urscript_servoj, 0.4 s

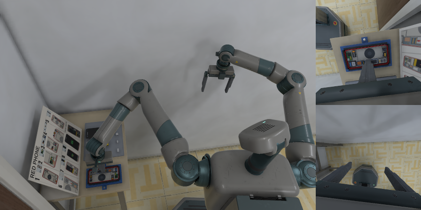R joints 107 10 -87 80 -75 98 -108, 618 21 289, 0 0 -100, 0 -100 0, 128. L joints 99 23 107 123 95 68 44, 211 638 32, 1 1 -100, -19 98 1, 0. Torso joints 643. Base. Camera -321 378 1225, 65 -2 -76, 2 -100 4
servoj([1.8610, 0.1769, -1.5218, 1.3992, -1.3057, 1.7153, -1.8927]) # right
rq_move(0) # right
servoj([1.7324, 0.4098, 1.8750, 2.1528, 1.6600, 1.1855, 0.7737]) # left
rq_move(255) # left
set_torso([0.643])
set_base([0.000, 0.000, 0.0000])

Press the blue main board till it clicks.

servoj([1.8634, 0.1794, -1.5200, 1.4020, -1.3039, 1.7165, -1.8917]) # right
servoj([1.7570, 0.3937, 1.8301, 2.1428, 1.6070, 1.2053, 0.7675]) # left
rq_move(213) # left
